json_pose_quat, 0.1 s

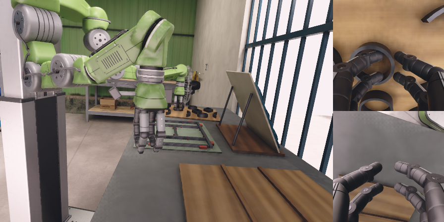R 522 -383 126, 0 0 -100, -47 88 0, 17, tips 18 -16 147, 18 17 147, -18 16 146, -18 -16 146. L 488 594 32, 0 0 -100, 1 -100 0, 15, tips 18 16 147, 18 -16 147, -18 -16 147, -18 16 147. Base. Camera 639 -847 314, -16 97 -21, 98 17 7
{"right": {"position": [0.522, -0.383, 0.126], "rotation": [0.002, 0.240, -0.971, -0.001], "gripper": 0.017, "thumb": [0.018, -0.016, 0.147], "index": [0.018, 0.017, 0.147], "middle": [-0.018, 0.016, 0.146], "ring": [-0.018, -0.016, 0.146]}, "left": {"position": [0.488, 0.594, 0.032], "rotation": [0.001, 1.000, 0.007, -0.001], "gripper": 0.015, "thumb": [0.018, 0.016, 0.147], "index": [0.018, -0.016, 0.147], "middle": [-0.018, -0.016, 0.147], "ring": [-0.018, 0.016, 0.147]}, "base": [0.000, 0.000, 0.000]}

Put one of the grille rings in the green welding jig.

{"right": {"middle": [-0.018, 0.016, 0.147], "ring": [-0.018, -0.017, 0.147]}, "left": {"position": [0.488, 0.594, 0.031], "rotation": [0.000, 1.000, 0.007, 0.000], "gripper": 0.007, "thumb": [0.018, 0.011, 0.147], "index": [0.018, -0.011, 0.147], "middle": [-0.018, -0.011, 0.147], "ring": [-0.018, 0.011, 0.147]}}
